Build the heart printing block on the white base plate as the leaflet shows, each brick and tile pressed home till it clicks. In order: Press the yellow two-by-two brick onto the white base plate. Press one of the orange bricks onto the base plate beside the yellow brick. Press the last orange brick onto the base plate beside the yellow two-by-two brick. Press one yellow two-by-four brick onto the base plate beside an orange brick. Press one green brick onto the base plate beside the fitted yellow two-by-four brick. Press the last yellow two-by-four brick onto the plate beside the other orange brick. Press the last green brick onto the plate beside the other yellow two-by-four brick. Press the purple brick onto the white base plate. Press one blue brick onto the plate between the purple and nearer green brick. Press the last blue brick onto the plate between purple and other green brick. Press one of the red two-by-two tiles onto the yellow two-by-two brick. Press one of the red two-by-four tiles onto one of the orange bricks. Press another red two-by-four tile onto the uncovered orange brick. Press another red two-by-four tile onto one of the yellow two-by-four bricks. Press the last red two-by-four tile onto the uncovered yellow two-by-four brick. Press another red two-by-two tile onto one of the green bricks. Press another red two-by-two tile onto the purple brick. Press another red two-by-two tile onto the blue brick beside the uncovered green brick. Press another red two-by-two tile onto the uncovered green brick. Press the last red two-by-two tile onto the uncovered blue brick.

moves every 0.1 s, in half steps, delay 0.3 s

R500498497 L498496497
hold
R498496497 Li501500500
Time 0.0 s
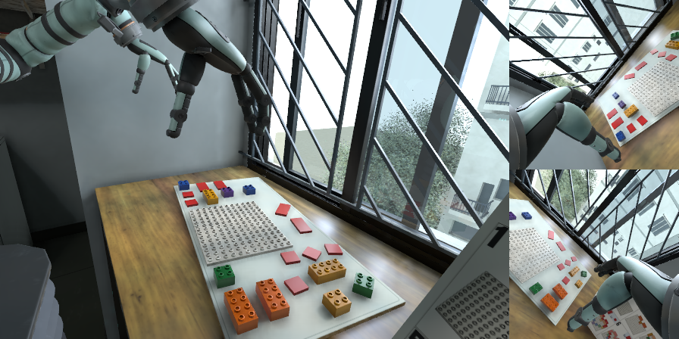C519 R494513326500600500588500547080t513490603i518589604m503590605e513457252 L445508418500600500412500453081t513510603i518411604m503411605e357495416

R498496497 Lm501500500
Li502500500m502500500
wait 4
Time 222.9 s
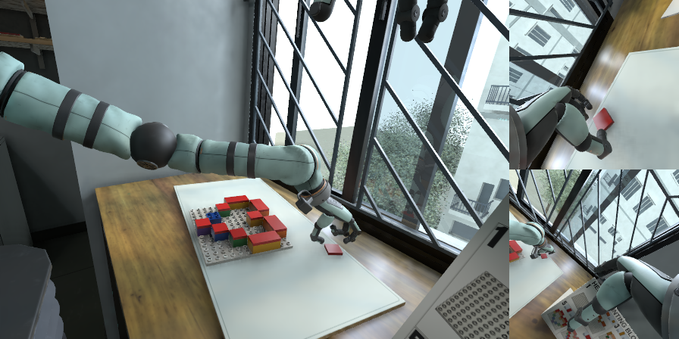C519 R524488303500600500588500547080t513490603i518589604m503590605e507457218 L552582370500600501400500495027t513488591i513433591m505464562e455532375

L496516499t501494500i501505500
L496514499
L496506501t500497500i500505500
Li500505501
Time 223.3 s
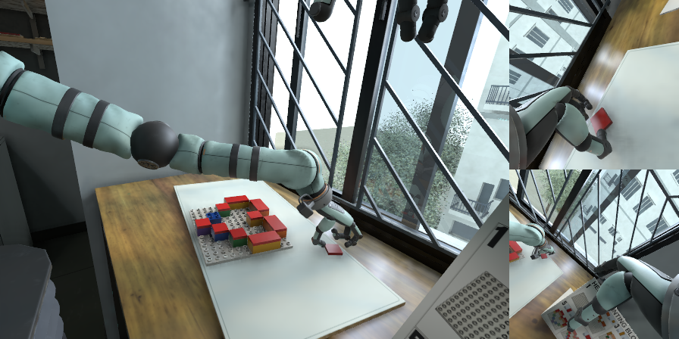C519 R524488303500600500588500547080t513490603i518589604m503590605e507457218 L553584370499600501400499497026t513488591i513434591m505464562e456531373

hold
Lt500498499i500505500
Lt501496500i501505500
Lt500500499i500501500
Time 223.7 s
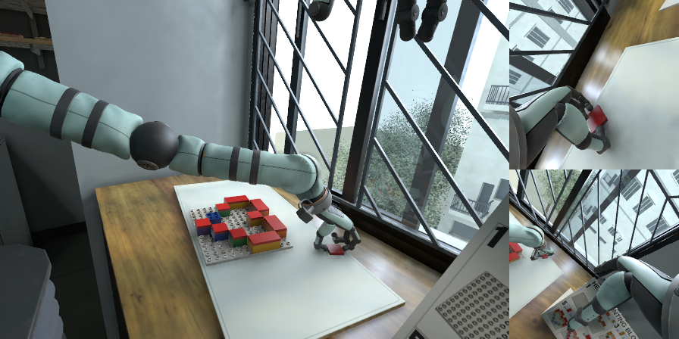C519 R524488303500600500588500547080t513490603i518589604m503590605e507457218 L553586370500600501400500497019t513483591i514439591m505464562e457531372

Lt500499499i500503499m500500499
Lt500497499i501504499m500500497
hold
Li501505499m500500497
Lt500497499m500500497
hold
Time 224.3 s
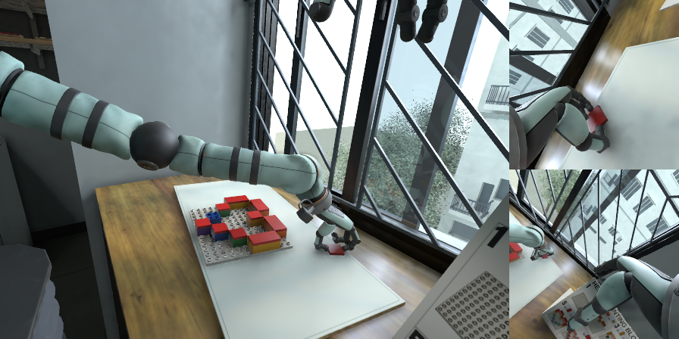C519 R524488303500600500588500547080t513490603i518589604m503590605e507457218 L553586370500600501400500497016t514481590i514441591m505464560e457531372

L494500500m500500497
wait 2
L494492500m500499498
L494480500
L496460501
L491446502
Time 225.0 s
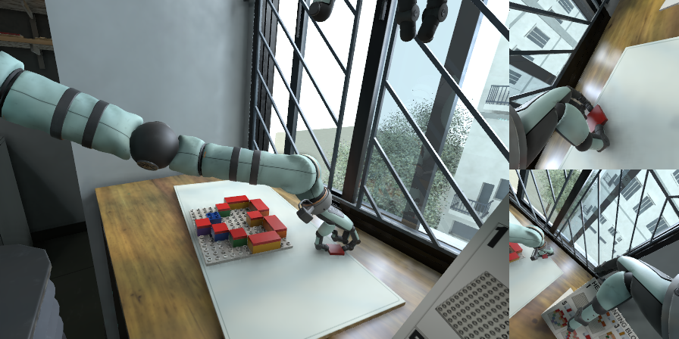C519 R524488303500600500588500547080t513490603i518589604m503590605e507457218 L553586370500600501400500497016t514481590i514441591m505463555e456532372

L464446508500496500500
L434456518500490500500e447532568
L411474526498486499500e431540571
L399490531498486501500
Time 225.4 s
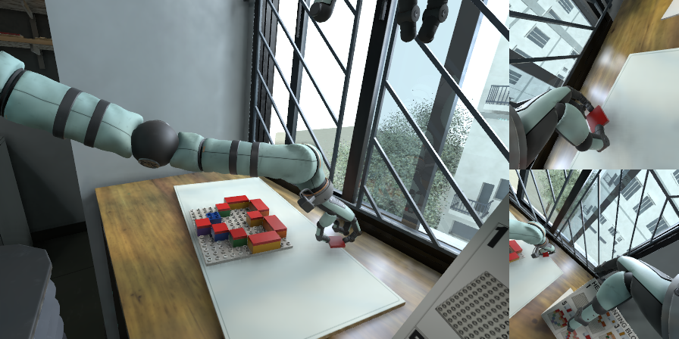C519 R524488303500600500588500547080t513490603i518589604m503590605e507457218 L551578370500600501400500496016t514481590i514441591m505463554e453533379

L397496532499486502500
L397500530499486502500
L395500530499486502500
L395498532499486502500
